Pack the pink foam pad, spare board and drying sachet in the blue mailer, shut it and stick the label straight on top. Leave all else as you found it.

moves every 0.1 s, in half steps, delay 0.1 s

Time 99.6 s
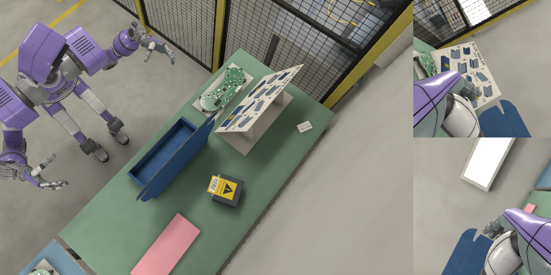C569 R359781322588483545545498411096t515488623i521606624m504606625r487607622e272843365 L451784452510486402401495490096t515512623i521394624m504394625r487393622e369843492

hold
R500494500e490490498 L500494500e494490509
R500480500e476470495 L500482500e487470524
R500464502e469450492 L498464500e483450531
R498450502e468438487 L498450502e487440536
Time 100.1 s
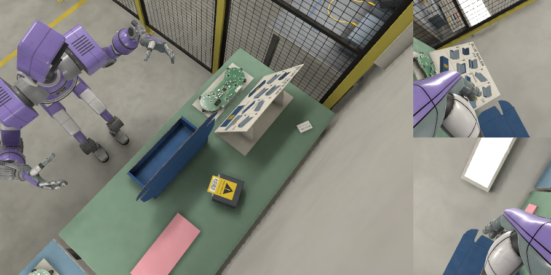C569 R359778322588483545545497411096t515488623i521606624m504606625r487607622e270841364 L451781452510486402401495490096t515512623i521394624m504394625r487393622e368841495

R498442500e469434481 L500442502e492436537
R500448500e477440485 L502448500498500500500e494442529
R502452500e482444490 L500452498e494446521
R500458500e486448497 L500458500500500500500e492448517
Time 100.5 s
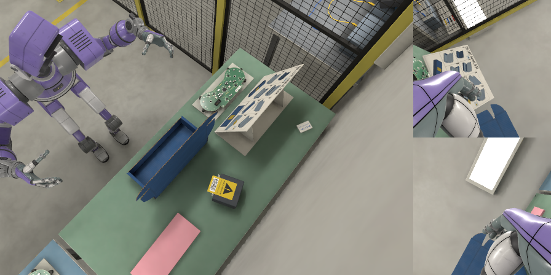C569 R359767322588483545545498411096t515488623i521606624m504606625r487607622e264828361 L451770453510485402401496490096t515512623i521394624m504394625r487393622e366828502

R500464498e486450499 L500462500e493450515
R500472498e486452507 L500472500e488454510
Re487470505 Le488470508
R500500500
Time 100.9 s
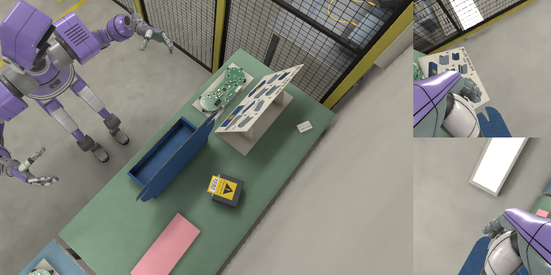C569 R359760322588483545545497411096t515488623i521606624m504606625r487607622e261817360 L451763452510486402401496490096t515512623i521394624m504394625r487393622e364818505

L502502500
R500498500
hold
R502500498498500502500 L502500500502500498500
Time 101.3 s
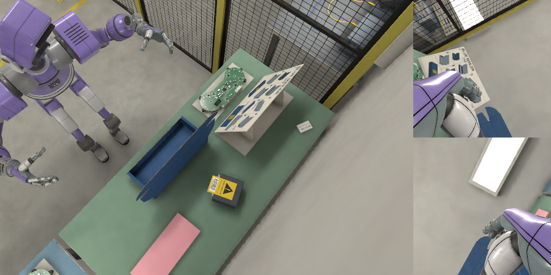C569 R359761322588483545545497411096t515488623i521606624m504606625r487607622e260816361 L451763452510486402401496490096t515512623i521394624m504394625r487393622e363816505

R510510492490500510500 L510508500516502493500
R517520485482502519500 L520518502527506487500
R522526482477502524500 L526524501534508484500
R522526482475502523500 L526524501534508482500
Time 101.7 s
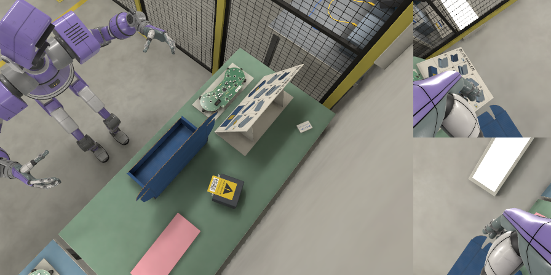C569 R361764320589494545545494411096t515488623i521606624m504606625r487607622e259814358 L454766453507498400400503493096t515512623i521394624m504394625r487393622e366815507

R522526482474500525500 L526524501537508481500
R522524482476500526500 L526522501536508483500
R524524480474502525500 L526522501536508483500
R524524482475502523500 L526522501536508483500
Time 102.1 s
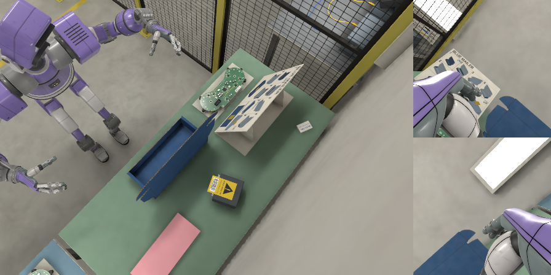C569 R366770316588518544547486413096t515488623i521606624m504606625r487607622e258808349 L459772453502522403401516501096t515512623i521394624m504394625r487393622e374811511

R524524482474502525500 L524522501536508483500
R524524484476502526500 L525522499536508483500
R526522483476502526500 L525522499536508483500
R526524483475502523500 L525522499536508483500
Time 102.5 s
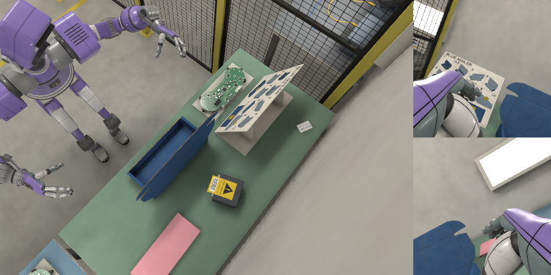C569 R371776312583541538549479415096t515488623i521606624m504606625r487607622e258801341 L464777453501546411404526513096t515512623i521394624m504394625r487393622e381806515

R524524484475502523500 L525522499534506482500
R524526484474502525500 L525524499535506480500
R524524482476502526500 L525524499534508482500
R526526483474502525500 L525526499536508483500
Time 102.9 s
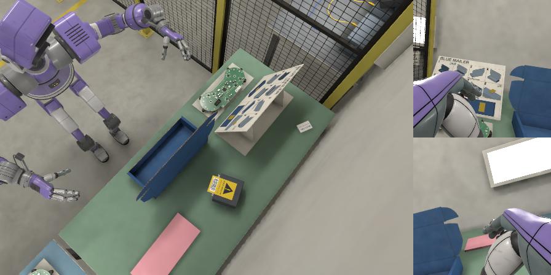C569 R376782309575560528552473419096t515488623i521606624m504606625r487607622e261794334 L469783454504567425409534525096t515512623i521394624m504394625r487393622e387801517

R526526485475500523500 L525526499536508483500
R526528485475500523500 L523526497536508483500
R526528485477502524500 L523526497534508482500
R527530485475502523500 L523530497535508480500
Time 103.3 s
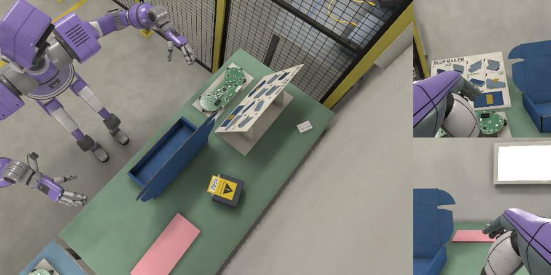C569 R381788305563576515557469424096t515488623i521606624m504606625r487607622e268792328 L475789454509583445416536540096t515512623i521394624m504394625r487393622e392796519

R526532485475502523500 L523530498535508480500
R526536485474502525500 L523532497536508483500
R526536485476502526500 L523534497536506483500
R527538485476500526500 L523538497536506483500
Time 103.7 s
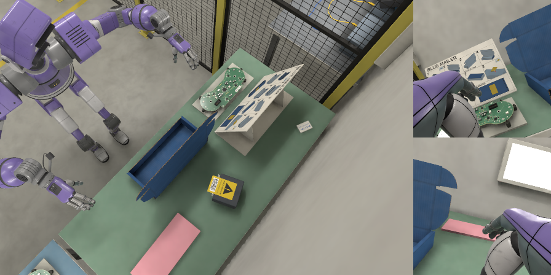C569 R385796301548588500561466429096t515488623i521606624m504606625r487607622e277793325 L480796454517592466423534554096t515512623i521394624m504394625r487393622e396792520

R527540485475500523500 L521538496535508480500
R527542487475502523500 L521540496534508482500
R527544487475502523500 L523542497534508482500
R525542487477502524500 L521542498534508484500
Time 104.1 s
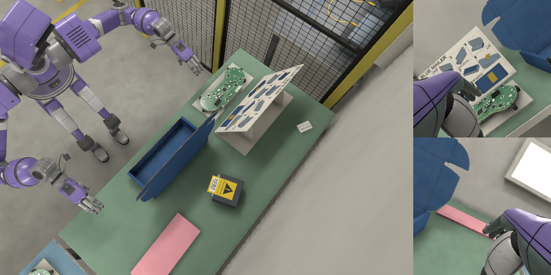C569 R390804297533593484567465434096t515488623i521606624m504606625r487607622e287796323 L485804454528595488430529565096t515512623i521394624m504394625r487393622e400788521

R516528491485500515500 L513528498523506488500
hold
hold
R498500500500500500500
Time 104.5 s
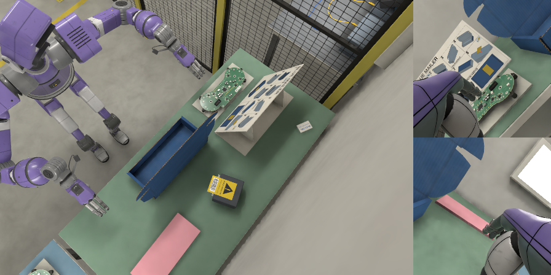C569 R393809295524594476570466437096t515488623i521606624m504606625r487607622e293797323 L487809455534594500434524571096t515512623i521394624m504394625r487393622e402785521

hold
Rt500497499i500504498m500502499
Rt500489495i500512494m500508496r500505498
Rt500482489i500521487m500512492r500511494
Rt499481487i500520486m500519487r500519487
Rt500487489i500514489m500513490
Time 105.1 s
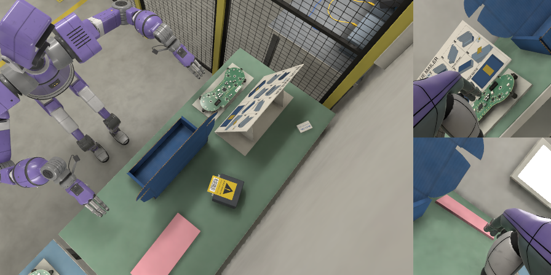C569 R393809295524594476570466437096t515477618i521615620m504614621r487612619e292797323 L487809455534594500434524571096t515512623i521394624m504394625r487393622e402786521

Rt503493493i500507492m500510492r500508493
Rt502497496i500504495m500505495r500506494
Rt498499498
Rt498500499i500500499
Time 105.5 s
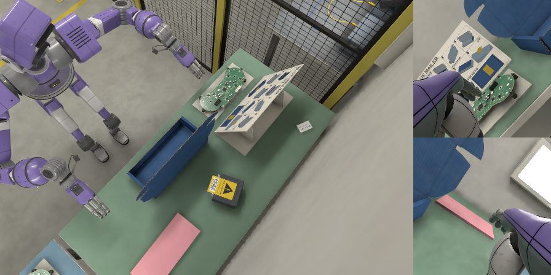C569 R393809295524594476570466437096t517464607i521630608m504629609r487627607e292797323 L487809455534594500434524571096t515512623i521394624m504394625r487393622e402786521

Rt499500500 Lt500503499i500496498m500498499
Rr500501500 Lt500511495i500488494m500491495r500495498
Lt500518489i500482489m500488492r500489494
Lt500519487i500478484m500481487r500481487
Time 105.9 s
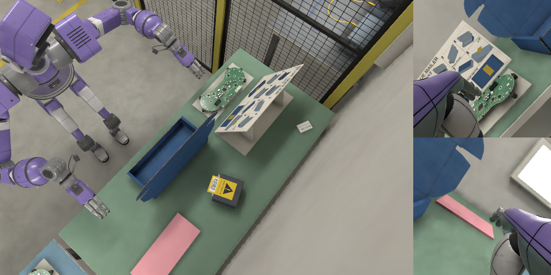C569 R393809295524594476570466437096t515464606i521629607m504630608r487631604e292797323 L487809455534594500434524571096t515516622i521392623m504391624r487392621e402786521

Lt502513488m500487490
Lt502507493m500490492r500492493
Lt500503496r500494494
Lt498501499
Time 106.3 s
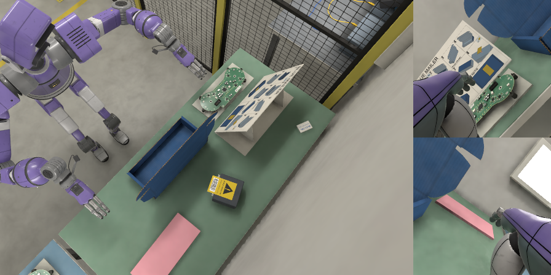C569 R393809295524594476570466437096t515464606i521629607m504630608r487631605e292797323 L487809455534594500434524571096t517535607i521371608m504373611r487374609e402786521

Lm500499499 B501500500
B507499502
B519496505
B533493509
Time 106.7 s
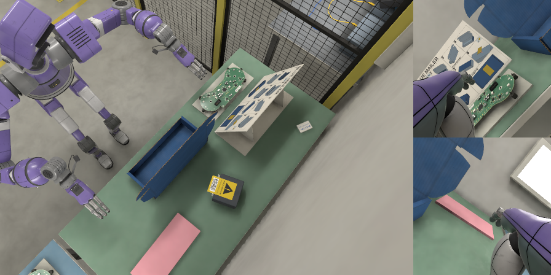C569 R393809295524594476570466437096t515464606i521629607m504630608r487631605e293797323 L488809455534594499434524571096t515536606i521370607m504370608r487370604e403786520

B546491511
B555490514
B561489515
R502500500 L502502500 B564488516
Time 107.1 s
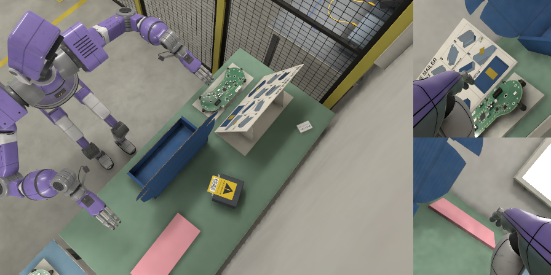C569 R407809283525594476572466439096t515464606i521629607m504630608r487631605e306797307 L497809445534594500432524569096t515536606i521370607m504370608r487370604e410786508

B562489515
L500500500 B557490515
B549491513
B537493510
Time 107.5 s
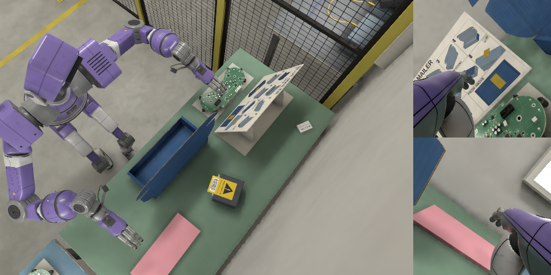C569 R430809265526594478575466443096t515464606i521629607m504630608r487631605e327797285 L512809431534594502429524566096t515536606i521370607m504370608r487370604e422786491

B524495506
B510498503
hold
hold
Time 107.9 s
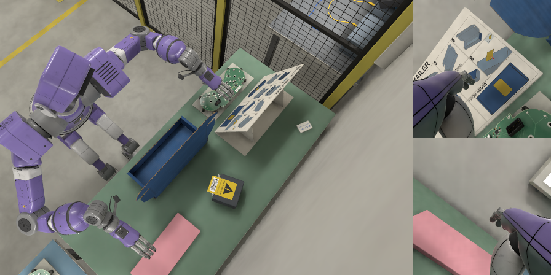C569 R440809257526594478576466444096t515464606i521629607m504630608r487631605e337797276 L519809425533594503427524564096t515536606i521370607m504370608r487370604e427786483

hold
hold
hold
hold
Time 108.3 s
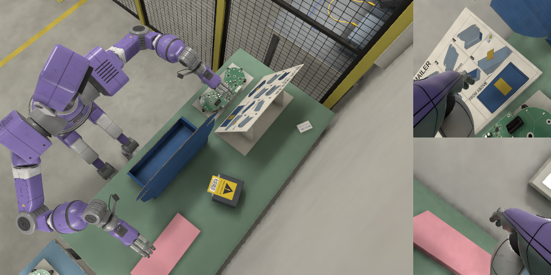C569 R439809258526594478576466444096t515464606i521629607m504630608r487631605e337797277 L518809426534594503427524564096t515536606i521370607m504370608r487370604e427786484

hold
R522520464508500510500t500501501r500497503
R547540430516500520500t500504503i500497502m500498501
R574548427522502525500t500501501i500500501m500500501
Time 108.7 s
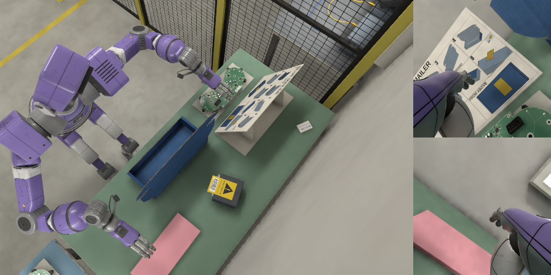C569 R440810256524595480576469444096t515464606i521629607m504630608r487630605e339797276 L518809426534594503427524564096t515536606i521370607m504370608r487370604e427786484

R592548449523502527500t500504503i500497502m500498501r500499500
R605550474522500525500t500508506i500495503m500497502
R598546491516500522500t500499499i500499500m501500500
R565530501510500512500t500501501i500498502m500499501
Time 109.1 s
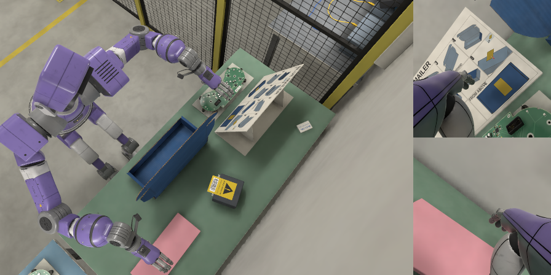C569 R457821245506600496580493440096t515469610i521626610m504628609r487628607e363792278 L518809426534594503427524564096t515536606i521370607m504370608r487370604e427786484

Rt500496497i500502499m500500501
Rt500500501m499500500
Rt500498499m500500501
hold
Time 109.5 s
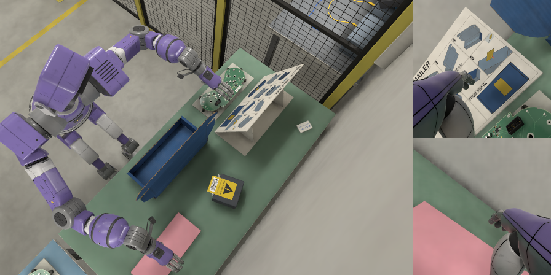C569 R465824246500600500580500440096t515468610i521626610m504628610r487628607e374789281 L518809426534594503427524564096t515536606i521370607m504370608r487370604e427786484

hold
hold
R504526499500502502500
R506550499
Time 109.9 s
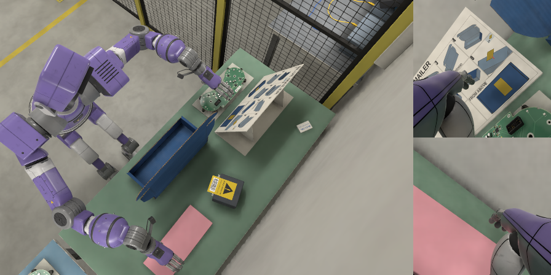C569 R465824246501600500580500440096t515467609i521627609m504628611r487628607e374789281 L518809426534594503427524564096t515536606i521370607m504370608r487370604e427786484

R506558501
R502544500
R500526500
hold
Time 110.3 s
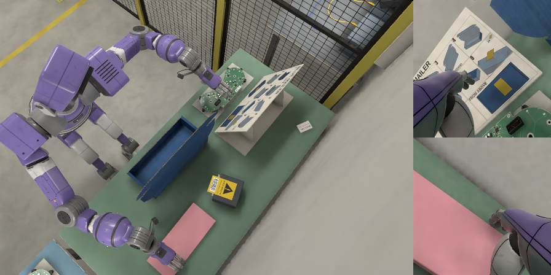C569 R466834246499600500579500439096t515467609i521627609m504628611r487628607e375792284 L518809426534594503427524564096t515536606i521370607m504370608r487370604e427786484

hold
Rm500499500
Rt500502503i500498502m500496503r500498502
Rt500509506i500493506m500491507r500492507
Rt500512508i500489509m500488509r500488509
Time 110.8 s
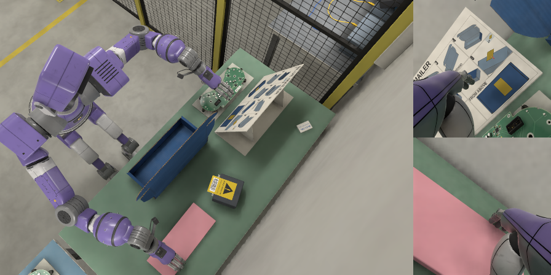C569 R466835246500600499579499439096t515467610i521627609m504628611r487627607e375792284 L518809426534594503427524564096t515536606i521370607m504370608r487370604e427786484

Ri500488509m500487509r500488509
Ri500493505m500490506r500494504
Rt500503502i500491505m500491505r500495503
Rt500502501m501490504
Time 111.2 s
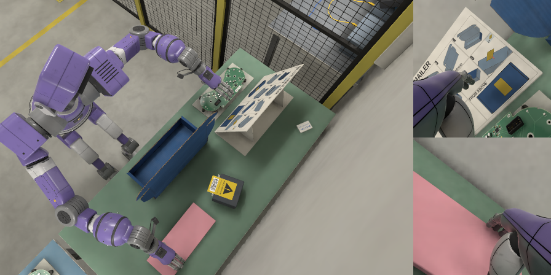C569 R467834245502600498579498439096t515479618i521620617m503623617r487617616e375792284 L518809426534594503427524564096t515536606i521370607m504370608r487370604e427786484

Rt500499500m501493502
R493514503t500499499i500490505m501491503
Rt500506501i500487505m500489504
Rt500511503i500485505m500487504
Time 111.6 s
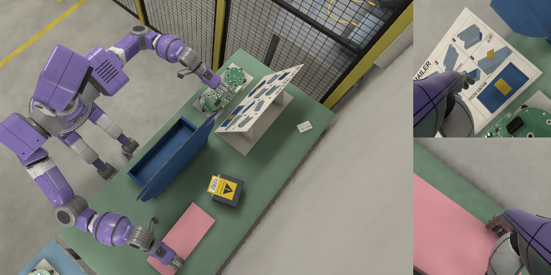C569 R466834245502600498579497439096t515480619i521617619m504621618r487615618e375792284 L518809426534594503427524564096t515536606i521370607m504370608r487370604e427786484

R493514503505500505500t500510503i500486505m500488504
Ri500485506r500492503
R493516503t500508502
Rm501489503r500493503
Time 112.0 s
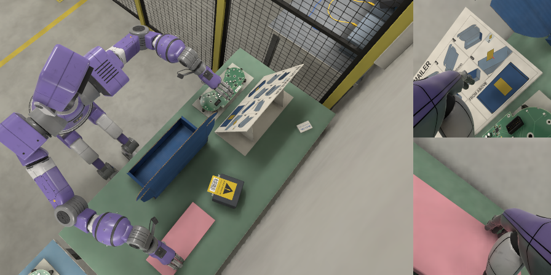C569 R467833245503600498579496439096t515485620i521613621m503617620r487612619e375792283 L518809426534594503427524564096t515536606i521370607m504370608r487370604e427786484

Rm501489504r500493502
Rt500506502i500488505m501490504
Rt500503501i500489504m500491503
Rt500501501i500491504m500492503
Rt500499500i500493503
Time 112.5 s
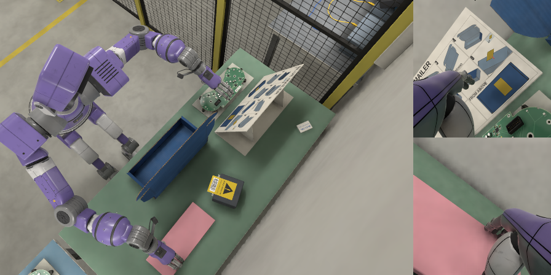C569 R467833245503600498579496439096t515484620i521612622m504617621r487609620e374792283 L518809426534594503427524564096t515536606i521370607m504370608r487370604e427786484

R493516503t500498499i501495502m501493502
R493504503t500501500i501493503m501492503r500494501
R493486503t500500499r500493501
R493458503t500499499
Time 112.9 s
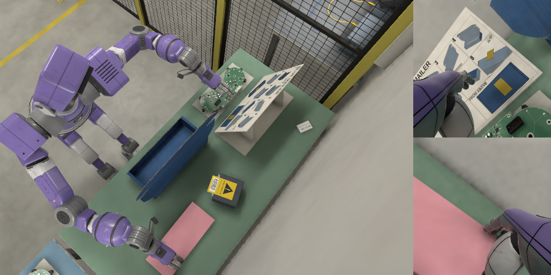C569 R466832245502600498579497439096t515482619i521609623m504614622r487604621e375792283 L518809426534594503427524564096t515536606i521370607m504370608r487370604e427786484

R496436501i500501499m500500499r500510497
R500450500t500499501i500505497
R502478500
Ri500504498
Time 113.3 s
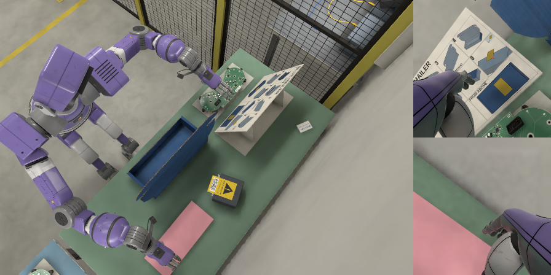C569 R466823246500600500579500439096t515481619i521605624m504611623r487612618e375788282 L518809426534594503427524564096t515536606i521370607m504370608r487370604e427786484

Ri500504498
R502500502i500509496m500501500
R518506520500502500500t500496497i500513493m500506496r500506496e511496504
R535514538500504500500t499490494i500516490m500512492r500511493
R547520550500504500500t501486490i500515490m500510492r500514490
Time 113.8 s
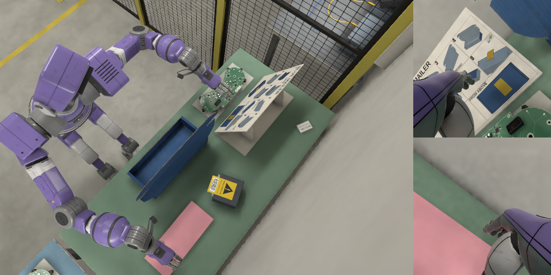C569 R467823247500600500579500439096t516481619i521610622m504614621r487614617e376788282 L518809426534594503427524564096t515536606i521370607m504370608r487370604e427786484

R545522550500504500500t499491493i500511491m500509493r500508494
R532530535t500496496i500506494r500504496
R518540520t499499498m500503497
R507544507
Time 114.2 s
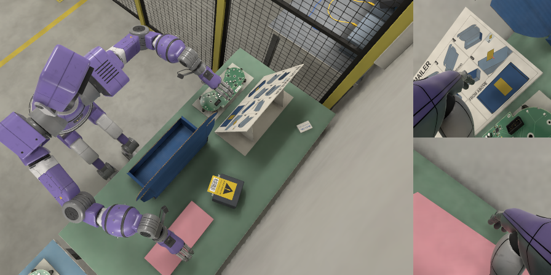C569 R475828256500600500578500437096t515468610i521626611m504626612r487627608e383789287 L518809426534594503427524564096t515536606i521370607m504370608r487370604e427786484

R502540502t500499499
R500524500
R498512500
hold
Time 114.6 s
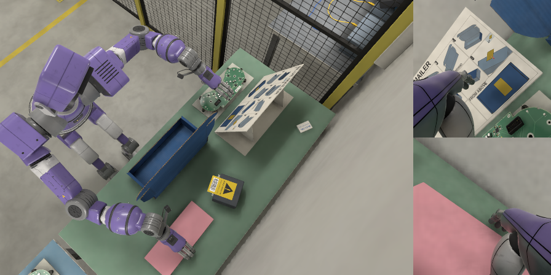C569 R476836257500600500577500437096t515467609i521627610m504627611r487627607e384791289 L518809426534594503427524564096t515536606i521370607m504370608r487370604e427786484

hold
Rt500502502i500497502m500498502r500498502
Rt500509507i500491507m500493507r500492506
Rt500512508i500488509m500489509r500489509
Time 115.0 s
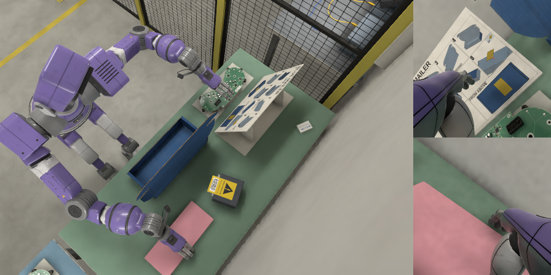C569 R476836257500600500577500437096t515468610i521625611m504626612r487626608e384791289 L518809426534594503427524564096t515536606i521370607m504370608r487370604e427786484

Rt500510506i500489508m500488508r500489508
Rt500502503i500500499m500501499r500496503
Rt500500499i500499499m500502497
hold
